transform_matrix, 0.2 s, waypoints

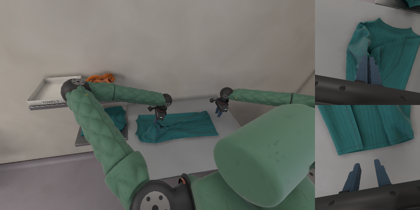R 727 -331 137, 0 0 -100, 100 0 0, 30. L 666 181 166, 0 31 -95, 100 1 0, 3. Base. Camera -29 252 966, 73 -9 -67, -11 -99 2
right matrix: -0.002 1.000 0.000 0.727 1.000 0.002 0.000 -0.331 0.000 0.000 -1.000 0.137; gripper: 0.030
left matrix: -0.007 1.000 -0.004 0.666 0.950 0.008 0.311 0.181 0.311 -0.002 -0.950 0.166; gripper: 0.003
base: 0.000 0.000 0.000

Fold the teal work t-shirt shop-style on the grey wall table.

left matrix: -0.007 1.000 0.001 0.692 0.951 0.007 0.310 0.181 0.309 0.003 -0.951 0.146; gripper: 0.002
